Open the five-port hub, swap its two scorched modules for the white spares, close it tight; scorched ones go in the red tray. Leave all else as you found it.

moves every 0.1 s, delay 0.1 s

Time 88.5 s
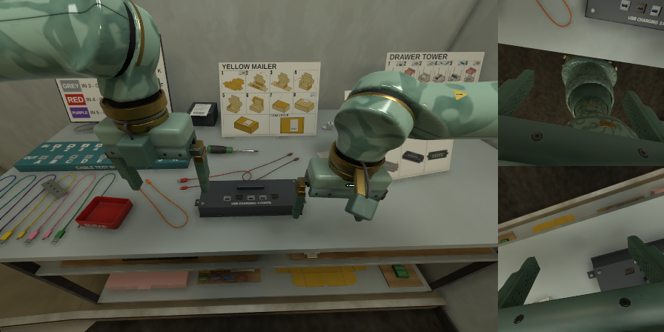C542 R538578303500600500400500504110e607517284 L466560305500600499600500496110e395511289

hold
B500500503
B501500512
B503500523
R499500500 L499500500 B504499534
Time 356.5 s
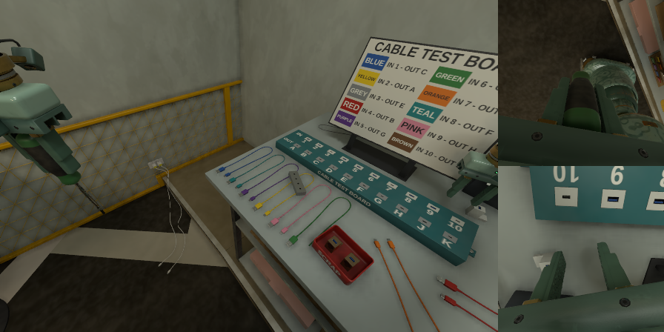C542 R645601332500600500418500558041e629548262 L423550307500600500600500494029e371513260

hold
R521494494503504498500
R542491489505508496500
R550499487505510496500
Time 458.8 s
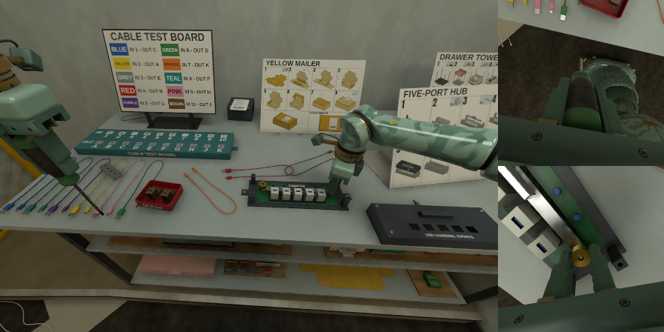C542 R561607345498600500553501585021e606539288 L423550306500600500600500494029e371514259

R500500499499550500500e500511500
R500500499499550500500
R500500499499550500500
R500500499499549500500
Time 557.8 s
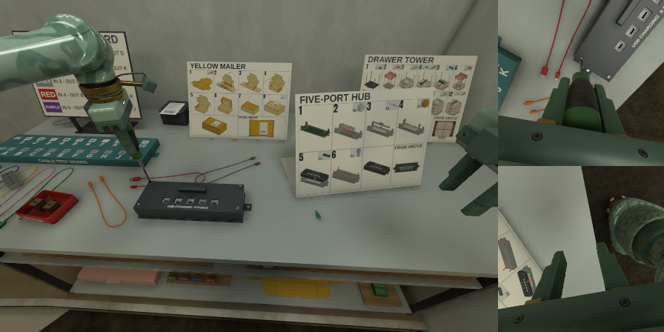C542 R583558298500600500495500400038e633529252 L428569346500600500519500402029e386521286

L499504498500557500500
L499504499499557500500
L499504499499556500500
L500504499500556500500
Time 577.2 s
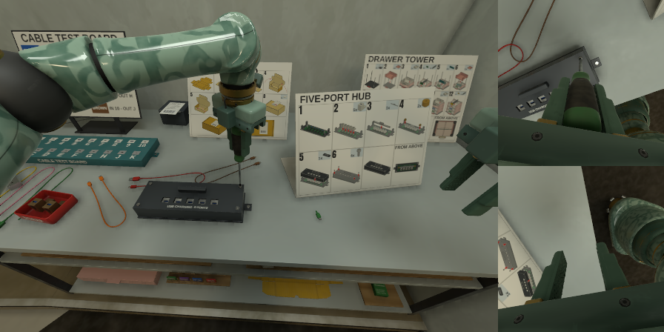C542 R583558297500600500495500400038e633528252 L495568341500600501569501427029e431520306

L499503498499556500500
L499503499499556500500
L499503499499556501500
L499503499499557501500
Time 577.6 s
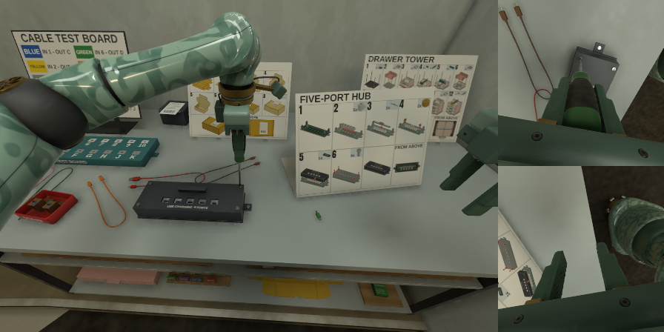C542 R583558297500600500495500400038e633528252 L495568341500600500491500400029e431528308

L499503499499556501500e504524501
L499503499499556500500e504519501
L499503499499556500500e501510500
L499503499500555500500e499507500
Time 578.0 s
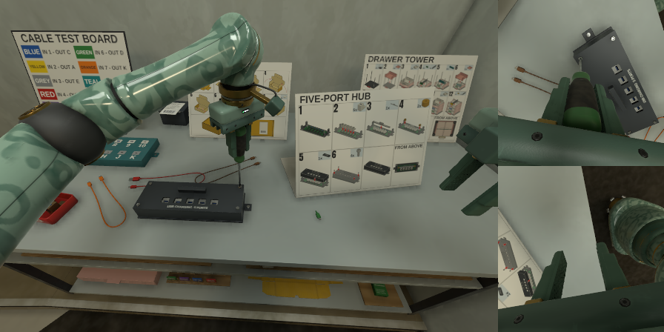C542 R583558298500600500495500400038e633528252 L495569341500600500419500442029e433536308

L499503500499556501500e499503500
L499503500499556501500e499501500
L499503500499556500500e499501500
L499503500499556500500e499502500
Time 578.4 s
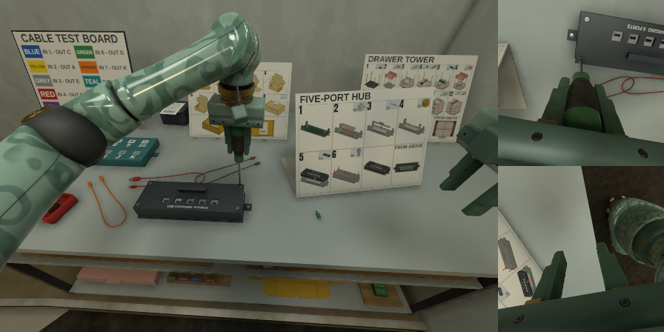C542 R583558297500600500495500400038e633528252 L494569341500600500403500522029e433536308

L500503500499556501500e501503500
L500503500499556501500e500502500
L500503500499555500500e500505500
L500503500499555500500
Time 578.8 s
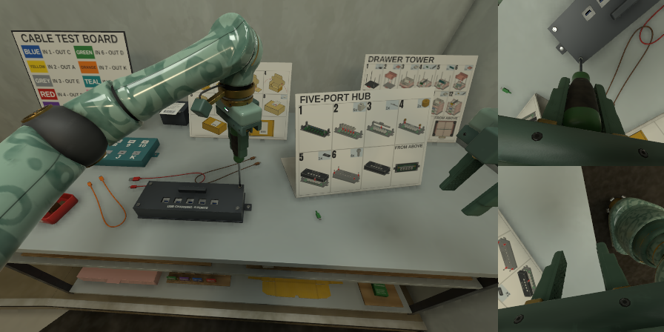C542 R583558297500600500495500400038e633528252 L494569341500600500453499588029e433536308

L500503500499556500500
L500503500499556500500
L500502499499553500500
L500498499500533500500
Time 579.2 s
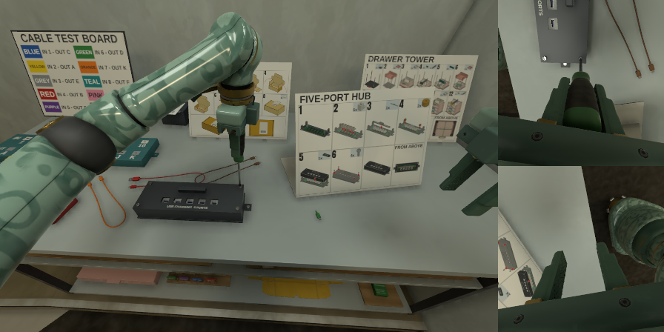C542 R583558297500600500495500400038e633528252 L494569341499600500534500594029e435541308

L500493500500508499500
L499493499500479499500
L499497499500456500500
L499498499500448500500e495485500
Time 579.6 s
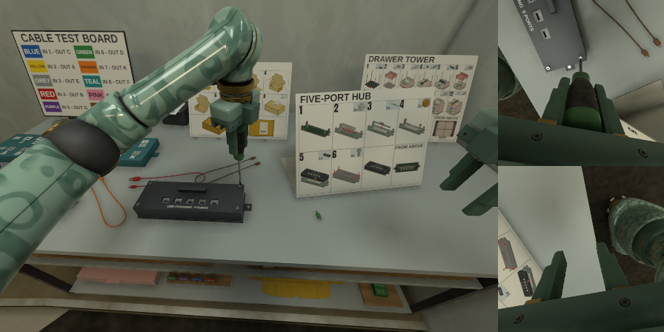C542 R583558297500600500495500400038e633528252 L494567341500600500547500588029e435541308

L500499499501446499500
L500499499501446499500
L499499498500446499500
L500499498500446499500
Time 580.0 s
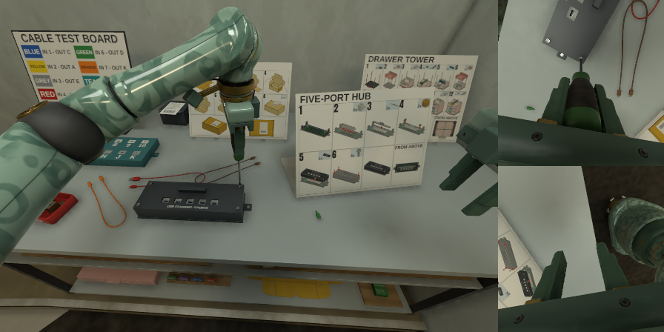C542 R583558297500600500495500400038e633528252 L494567341500600500467500594029e433534308

L500499499501446500500
L500498499501446500500e498486498
L501498499500446499500
L501499499500446499500
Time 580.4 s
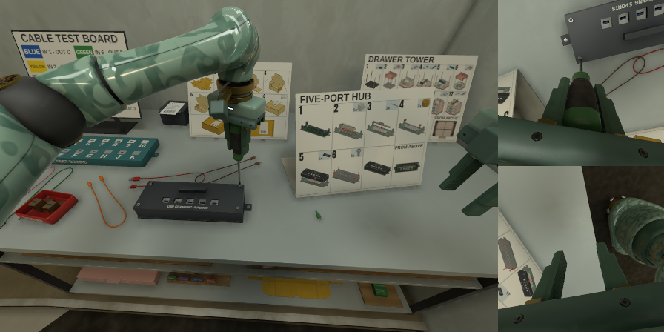C542 R583558297500600500495500400038e633528252 L494567341500600500408500539029e431526307

L500499499501446500500
L501499499501446500500
L501499500500446499500
L501499500500446499500
